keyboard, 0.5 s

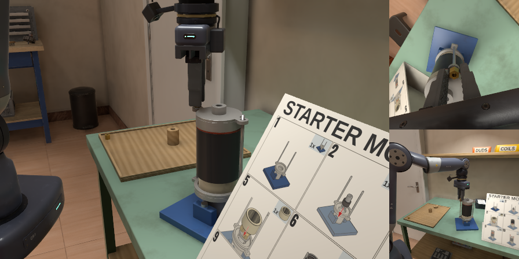R 3 170 612, 0 100 0, 19 0 98, 21. Camera 394, 0 35 94, 100 1 0

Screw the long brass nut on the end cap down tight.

> q63
